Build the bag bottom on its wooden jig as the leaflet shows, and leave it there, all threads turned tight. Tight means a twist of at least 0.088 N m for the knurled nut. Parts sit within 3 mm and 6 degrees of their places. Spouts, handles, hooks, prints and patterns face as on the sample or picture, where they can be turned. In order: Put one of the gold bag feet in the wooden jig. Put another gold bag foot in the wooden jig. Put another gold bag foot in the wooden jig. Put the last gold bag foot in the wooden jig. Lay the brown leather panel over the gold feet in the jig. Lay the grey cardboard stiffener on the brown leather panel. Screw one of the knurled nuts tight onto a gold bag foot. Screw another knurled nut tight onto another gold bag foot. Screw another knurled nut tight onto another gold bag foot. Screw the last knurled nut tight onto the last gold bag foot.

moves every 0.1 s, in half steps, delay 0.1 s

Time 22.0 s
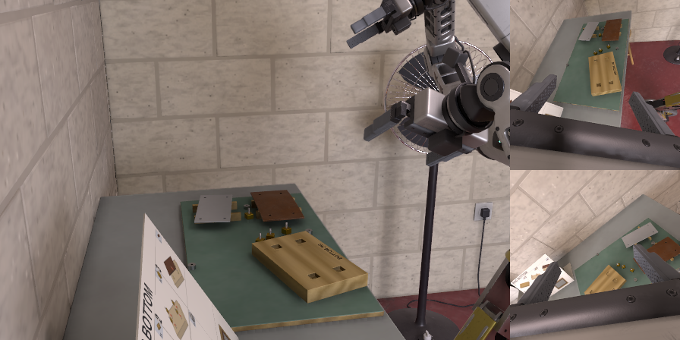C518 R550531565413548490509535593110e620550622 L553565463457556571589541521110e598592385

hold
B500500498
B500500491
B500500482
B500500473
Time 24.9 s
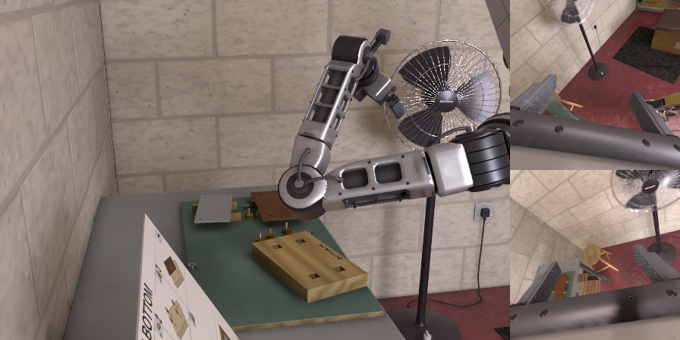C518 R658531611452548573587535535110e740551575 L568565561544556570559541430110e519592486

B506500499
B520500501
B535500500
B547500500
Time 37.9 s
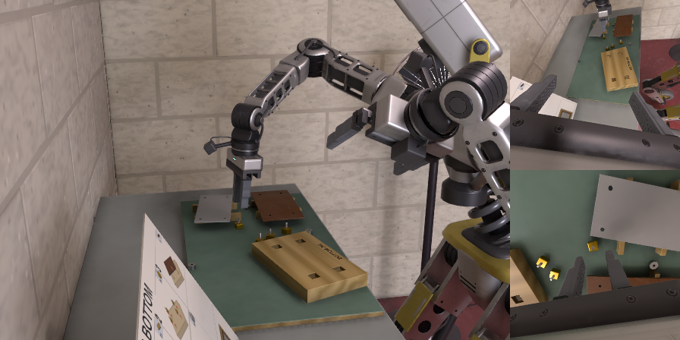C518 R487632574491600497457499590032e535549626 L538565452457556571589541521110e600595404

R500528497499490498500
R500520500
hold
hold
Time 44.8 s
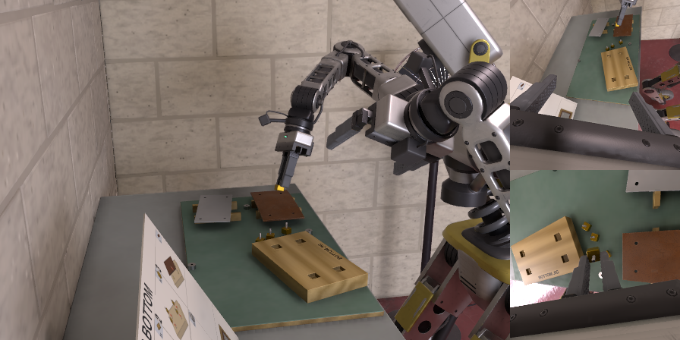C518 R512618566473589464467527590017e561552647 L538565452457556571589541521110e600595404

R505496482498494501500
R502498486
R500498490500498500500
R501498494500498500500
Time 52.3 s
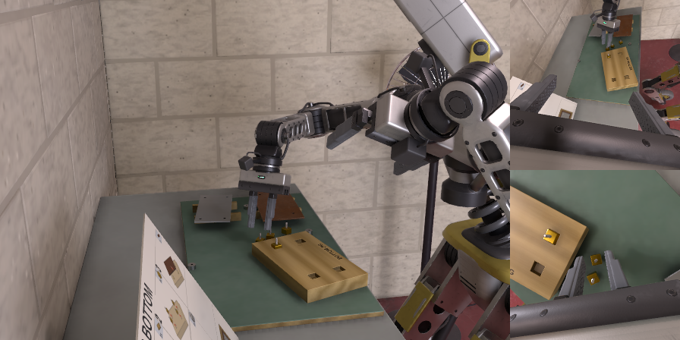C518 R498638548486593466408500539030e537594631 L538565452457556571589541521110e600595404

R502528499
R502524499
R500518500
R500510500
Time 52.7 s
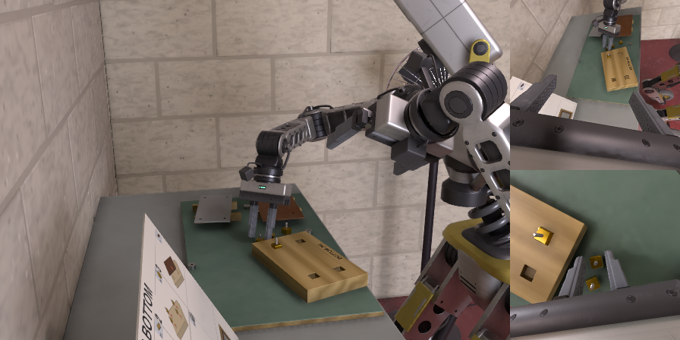C518 R499643548486593466408500539030e538596631 L538565452457556571589541521110e600595404

R500504500
hold
R500500500500500500470
hold
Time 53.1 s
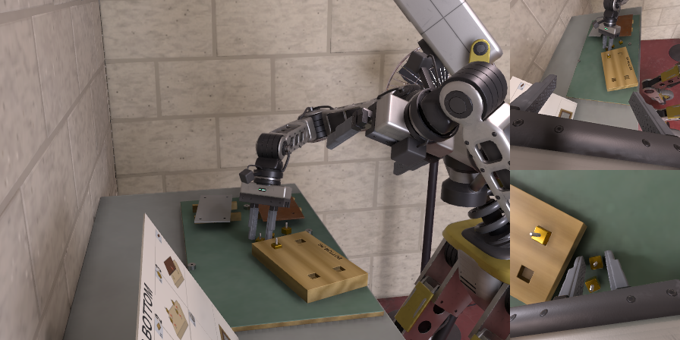C518 R499644548486593466408500539030e538596631 L538565452457556571589541521110e600595404

hold
hold
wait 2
R500482500
R500462500
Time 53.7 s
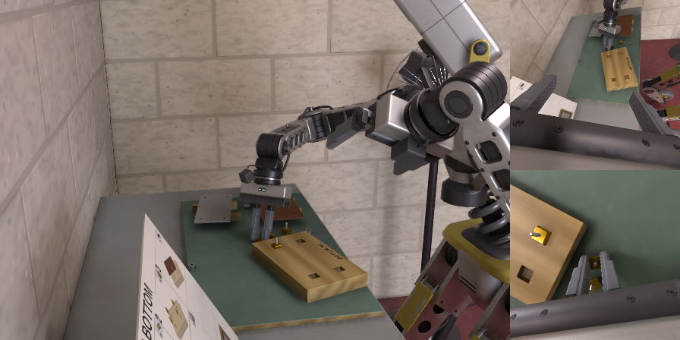C518 R499644548486593466408500539017e538596631 L538565452457556571589541521110e600595404

R503436493500504500500
R509422481500508500500
R524438451500518500500
R538468425500530500500
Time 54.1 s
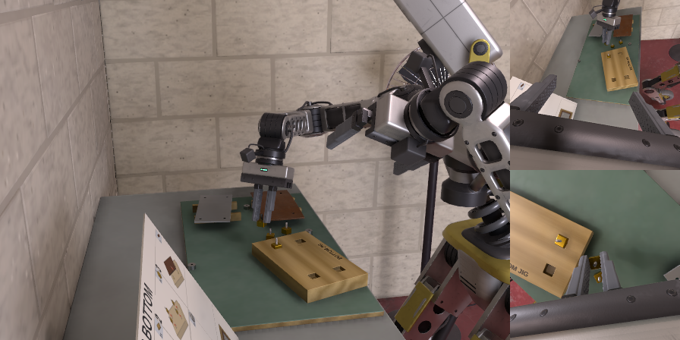C518 R500630545484593467410500544017e536593629 L538565452457556571589541521110e600595404

R544490410500534500500e451506420
R546498406500536500500
R548500405500538500500
R548502408499538498500
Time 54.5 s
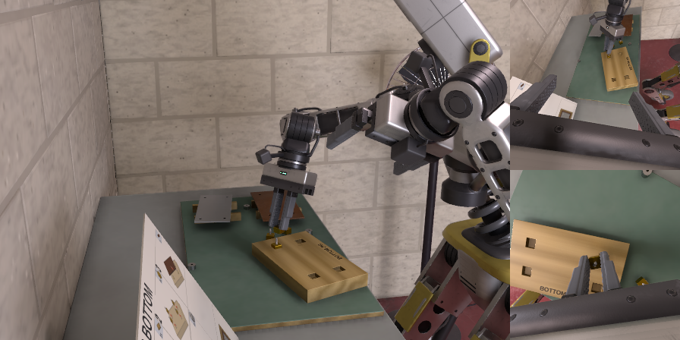C518 R508628527477593472422500563017e525594613 L538565452457556571589541521110e600595404

R548502408499538498500
R546504409500536500500
R543508416500534500500e494496387
R538516429500530500500e499484408
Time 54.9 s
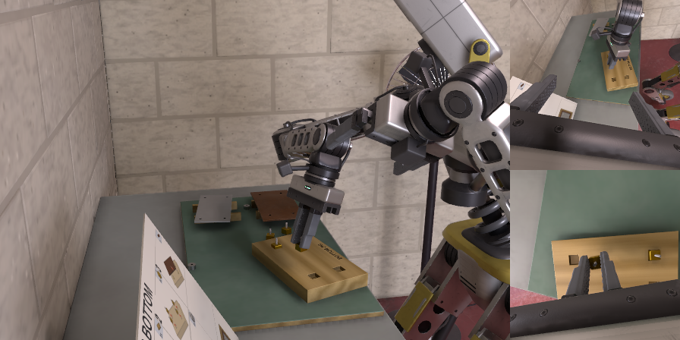C518 R520628504470593480445500584017e519596586 L538565452457556571589541521110e600595404

R522524458498518501500e503494449
R508530484
R502522499499500498500
hold
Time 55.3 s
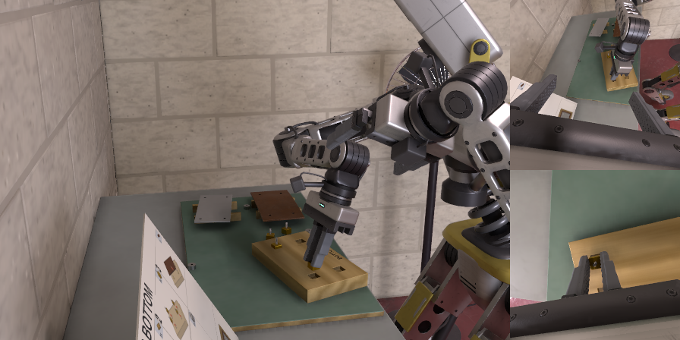C518 R524634497467593484455500589017e520596573 L538565452457556571589541521110e600595404

hold
hold
R501508502
R501516502
R500518500
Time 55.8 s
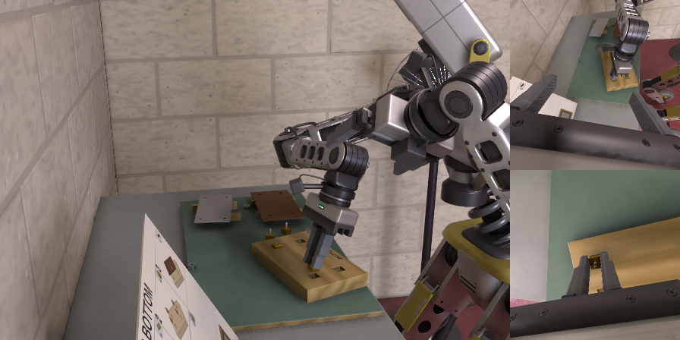C518 R524634497468593483455500589017e520596574 L538565452457556571589541521110e600595404

R499516498
R500514500
R500512500
hold
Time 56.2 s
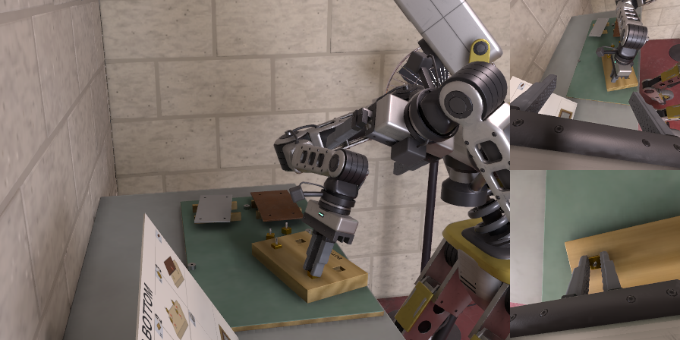C518 R524638497468593483455500589017e520598574 L538565452457556571589541521110e600595404

R500502500
hold
hold
R500502500500500500513
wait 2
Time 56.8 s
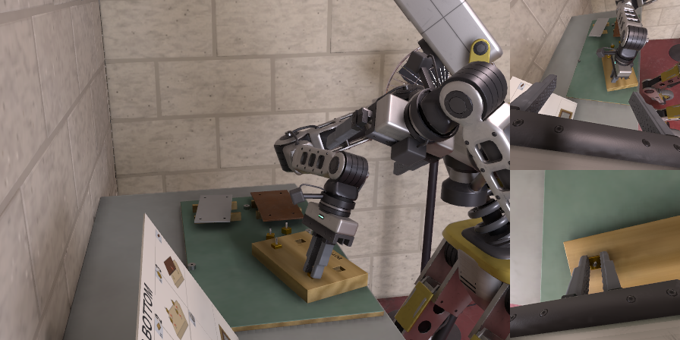C518 R524639497468593483455500589029e521599574 L538565452457556571589541521110e600595404

hold
R500494500
R500478500
R495462511500504500500
R489452530500510500500
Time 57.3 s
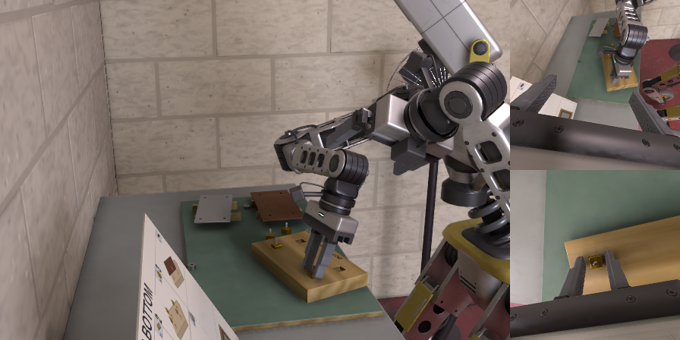C518 R524637497468593483455500589030e520598574 L538565452457556571589541521110e600595404

R479462557500518500500e487466544
R472482581500526500500e485454572
R466498597502530499500e493468588
R464502601500532497500
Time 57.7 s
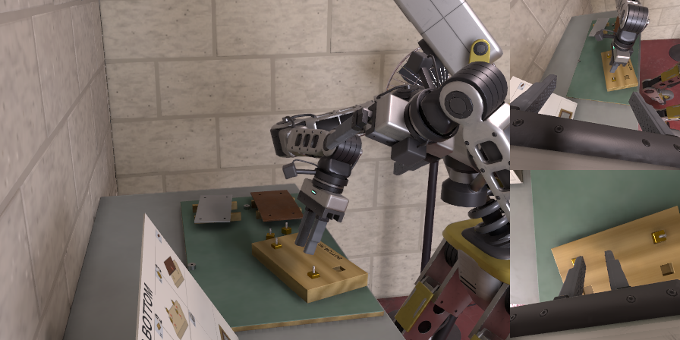C518 R520630508466593488467500594030e518590583 L538565452457556571589541521110e600595404

R464502601500532500500
R465502600500532500500
R464500599502532499500
R465502600502532499500
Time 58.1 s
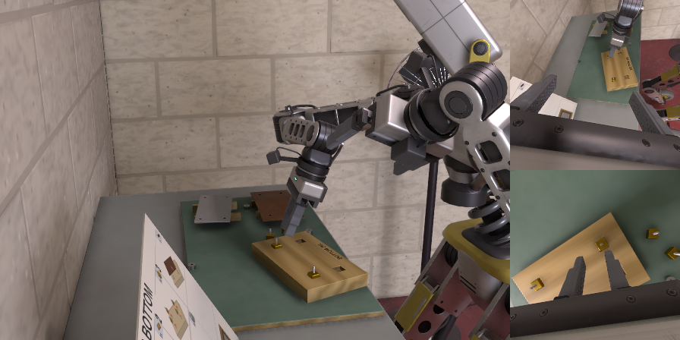C518 R512630531464593496491501600030e521589604 L538565452457556571589541521110e600595404

R466506595502532499500
R469512585502528499500
R478520562500520500500
R491528529
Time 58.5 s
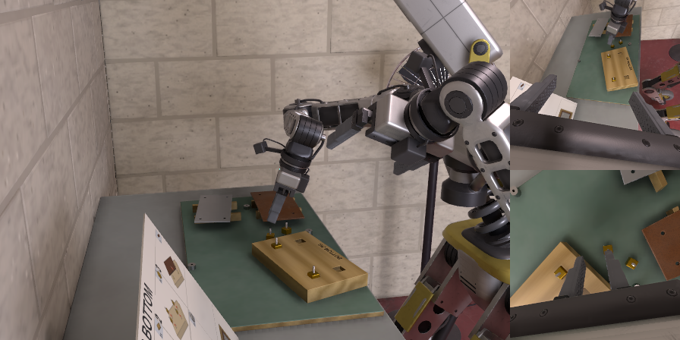C518 R505631552465594505514500599030e528589620 L538565452457556571589541521110e600595404

R497524507501502502500
R500512500
hold
hold
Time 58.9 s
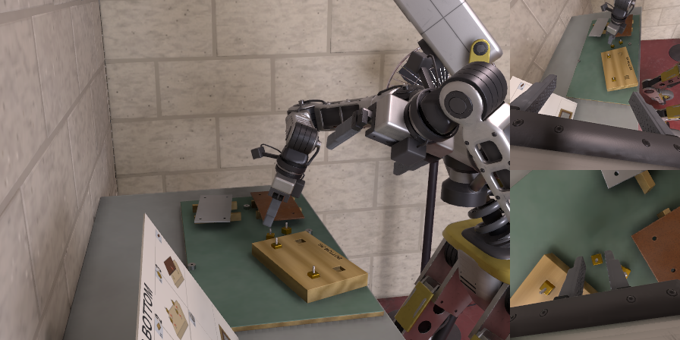C518 R504636555465593506518500598030e530590624 L538565452457556571589541521110e600595404

hold
R500512500
R500524500
R500530500
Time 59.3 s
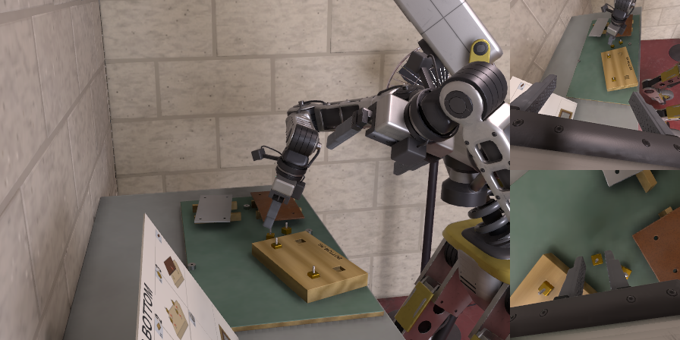C518 R504638555465593506518500598030e531591623 L538565452457556571589541521110e600595404

R500528500
R500524500
R500518500
R500510500
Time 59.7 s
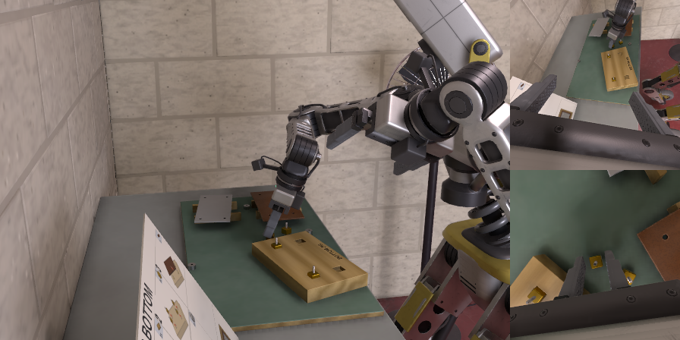C518 R504643555465593506518500598030e531593624 L538565452457556571589541521110e600595404

hold
hold
R500500500500500500470
hold
hold
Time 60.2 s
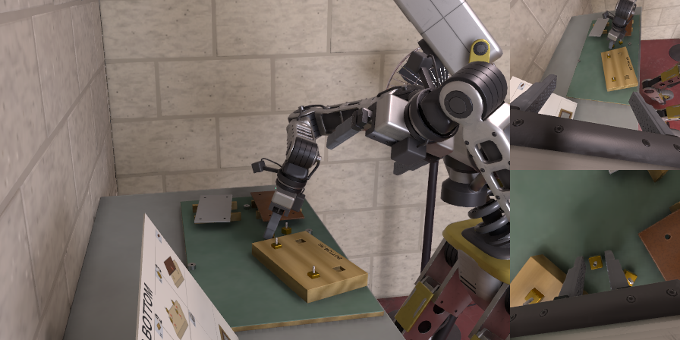C518 R504644555465593506518500598018e532594624 L538565452457556571589541521110e600595404

hold
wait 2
R500482500e496486501
R502464499500498500500
R505446494500492500500 L500500500
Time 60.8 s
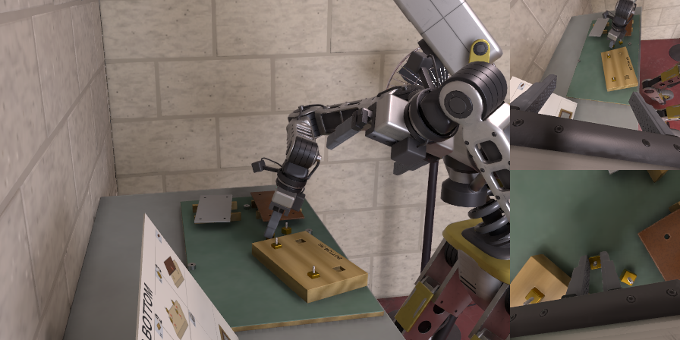C518 R504643555465593506518500598017e531593624 L538565452457556571589541521110e600595404

R512440486500484500500
R523458474500474500500
R530480467502468499500
R531490464502464499500
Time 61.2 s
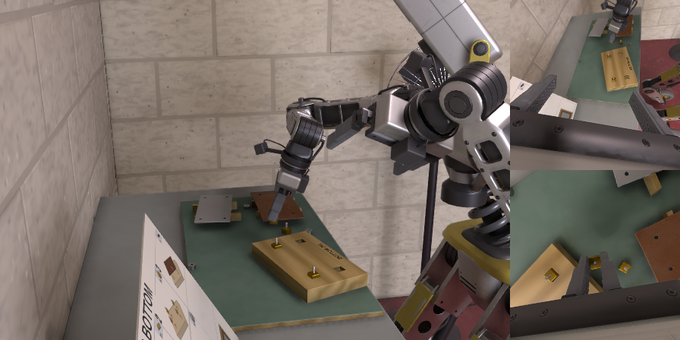C518 R507632552464593502506500600017e529588623 L538565452457556571589541521110e600595404

R532492463499462498500
R535492463499462498500
R534494464500462500500
R534498464500464500500
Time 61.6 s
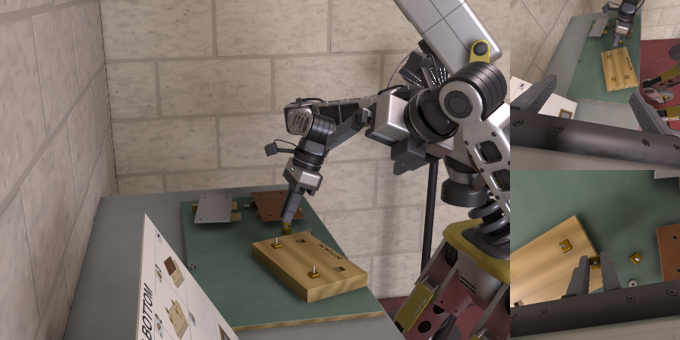C518 R513630545465594494482500598017e527588620 L538565452457556571589541521110e600595404

R531506468500466500500
R519518479500478500500
R509528491e501508502
R502520499497498500500
